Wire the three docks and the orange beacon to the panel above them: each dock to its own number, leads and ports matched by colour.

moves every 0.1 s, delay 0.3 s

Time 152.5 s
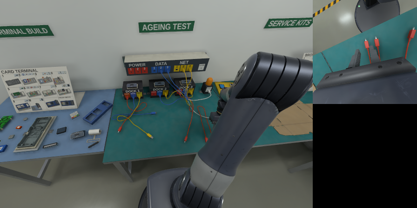C547 R581650331498594466400500507030e552536298 E494547

R500503500
hold
R500500499
hold
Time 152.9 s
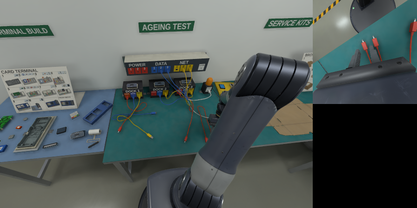C547 R580654331495594466401500516030e554538301 E494547

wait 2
R500503497500498500500
R500508495500496500500
R500513494500495500500
R500516495500496500500
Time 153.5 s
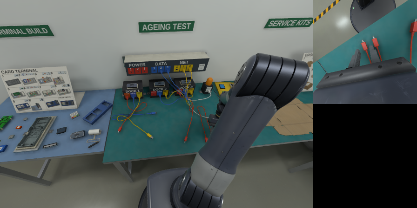C547 R580655331495594466401500515030e554538301 E494547

R499514497
R499511498500499500500
R500506499
hold
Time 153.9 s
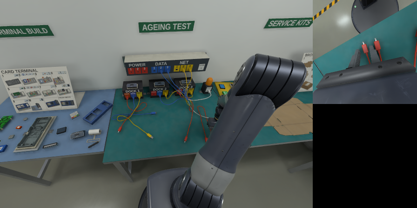C547 R580660329497594466400500509030e556539303 E494547

hold
R500501500500500500471
hold
hold
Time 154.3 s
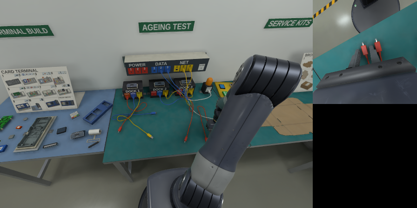C547 R580663328497594466400500508030e556540305 E494547

hold
hold
hold
hold
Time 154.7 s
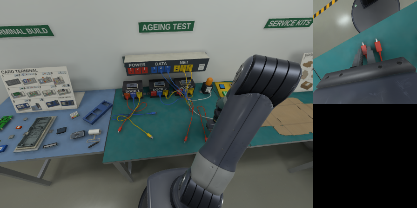C547 R580663328498594466400500508014e556541305 E494547

hold
R501495499
R502488499
R506475500
R512466500
R523466500500499500500
R533470499500498500500
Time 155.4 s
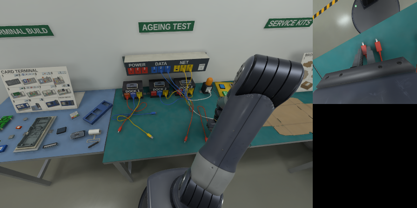C547 R580660328497594466400500508014e556540303 E494547

R538473499500498500500
R539474499500498500500
R539475499500497500500
R540475499
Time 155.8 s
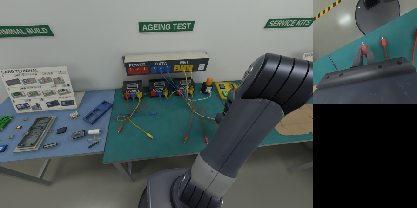C547 R589647328498594466400500507014e555536296 E494547

R540475499500498499500
R540476499500498499500
R540475499500497500500
R540475499
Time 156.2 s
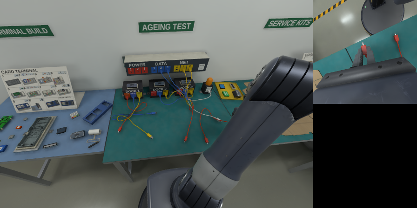C547 R606635328498594466400500504014e560537294 E494547

R539475499499498500500
R539475499499498499500
R540475499500498499500
R539476499500498500500
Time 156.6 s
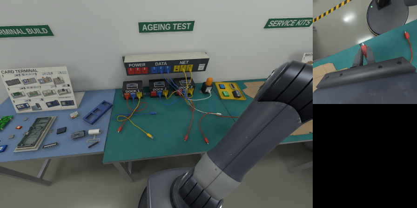C547 R624624328500594466400500500014e566540294 E494547

R537477498500498500500
R533479499500498499500
R523484499500498499500
R514491499
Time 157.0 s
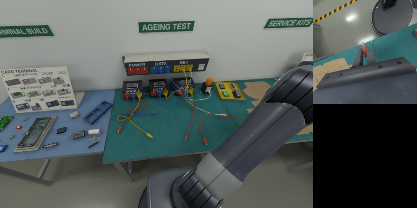C547 R641613328501594466400500497014e576545297 E494547

R506495499
R502497500
R501499500
hold
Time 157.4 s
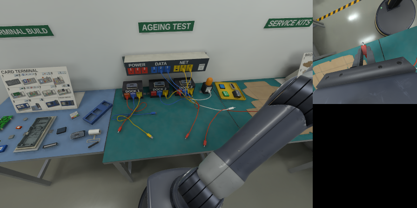C547 R652607327502594466400500495014e582551299 E494547

hold
hold
hold
R499499500
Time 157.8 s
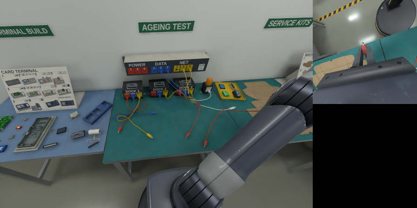C547 R653606327502594466400500495014e583552299 E494547

hold
R498499500
hold
hold
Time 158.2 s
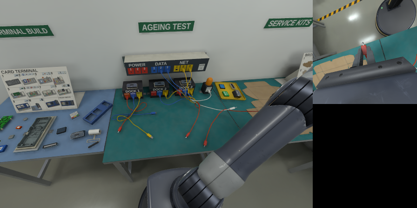C547 R653606327502594466400500495014e583552299 E494547

hold
R504501503500496500500
R509502507499492500500
R517504513498485500500
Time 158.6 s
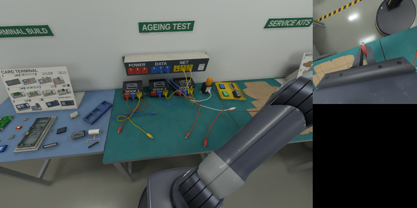C547 R652606328502594466400500495014e583551299 E494547

R524505518497479499500
R528507522497476499500
R529508524497475499500
R529508523497474498500
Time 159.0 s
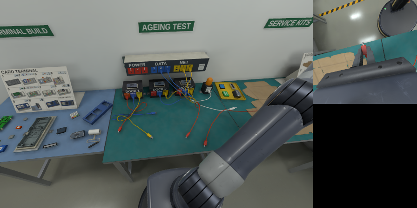C547 R657607331506593465402500482014e585555302 E494547

R529507523497474497500
R525507526497474497500
R520510530497474497500
R513512533497474496500
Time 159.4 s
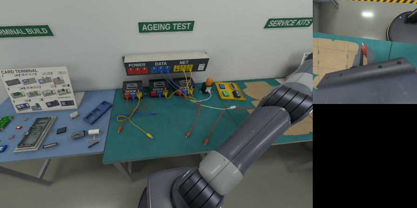C547 R669611341521591465415500448014e591566309 E494547

R508514536498474495500
R504514538498475495500
R504514539498475495500
R504514538499475495500
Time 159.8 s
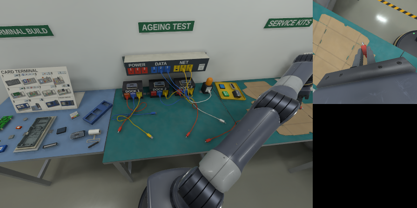C547 R678615354537588472441499419014e593575315 E494547

R503513534500477495500
R501509524500484496500
R501505514500490498500
R500502507500495499500
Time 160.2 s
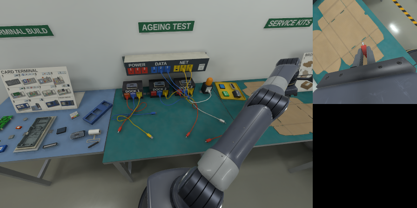C547 R680622371552584486475500403014e590576319 E494547

R500500503500498499500
hold
R499499500501499500500
hold
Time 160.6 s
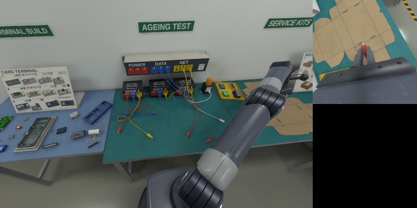C547 R681625378557582495492500400014e589576320 E494547

R499499499500500500500
hold
hold
R493497498500498501500
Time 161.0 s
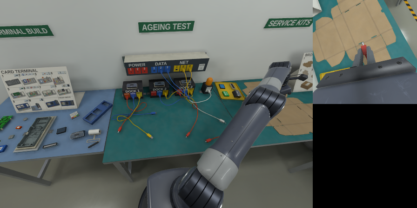C547 R681625379557582497494500400014e589576320 E494547

R485494496500496502500
R471489494500493503500
R459486491500489504500
R451483490500487505500
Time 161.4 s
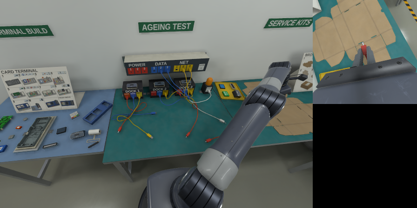C547 R680625379557582497494500400014e588574320 E494547

R447482489500486506500
R446483489499486506500
R447483489499486506500
R446482489498485506500
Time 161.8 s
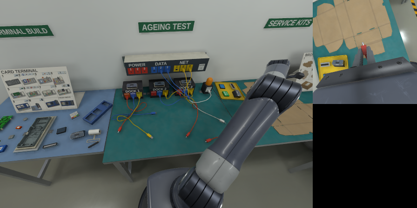C547 R665620376553585505509500400014e578556312 E494547

R447483488498485506500
R446483489498485506500
R446483489497485506500
R445485489497485506500
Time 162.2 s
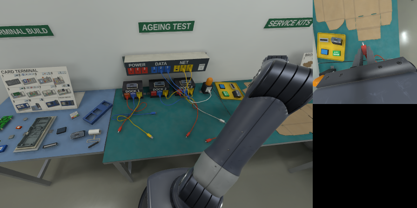C547 R642612371544589514531500405014e564541300 E494547

R445489489497485505500
R445495490498485503500
R444500491498485502500
R445505490499486502500
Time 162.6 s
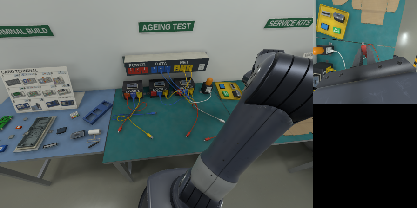C547 R618606366533592520551500414014e551533289 E494547

R446508490499486501500
R445510491500486501500
R445511492500486501500
R446512491500486501500
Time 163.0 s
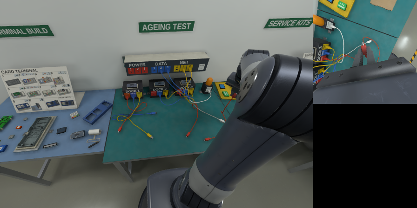C547 R595606362525594524569500427014e540528277 E494547

R446512491500485501500
R445511491500485501500
R446511491500486500500
R445511491500486500500
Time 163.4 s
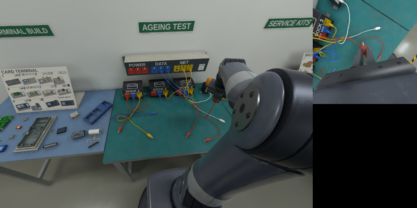C547 R571611358520594528582500443014e533527267 E494547

R445512491499486501500
R447513492499486501500
R448516494500487501500
R450522498500488501500
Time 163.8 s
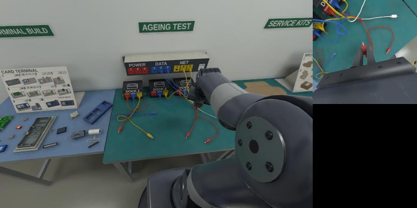C547 R547616354514594532593499463014e532527258 E494547

R452529502500490501500
R457536507500492501500
R462540511500494501500
R466541518500495500500
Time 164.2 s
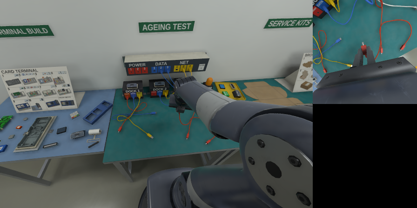C547 R525623351507594534598499481014e533527259 E494547

R469538526500494500500
R473531536500494501500
R478523544501494501500
R484515551501494501500
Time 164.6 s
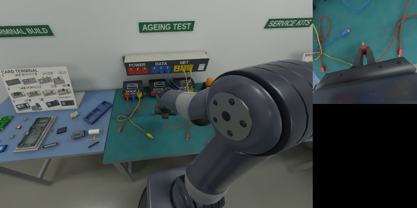C547 R508639355504594534600499491014e527528277 E494547

R489509555501494500500
R493505556501494500500
R493504555501494500500
R495504550500495501500
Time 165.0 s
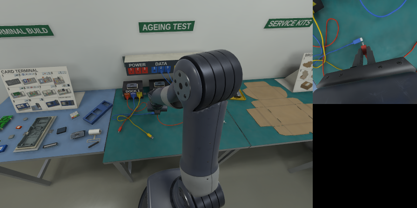C547 R497650373500594534600500501014e519535298 E494547

R496504544
R498503531501499500500
R499502517
R500500508
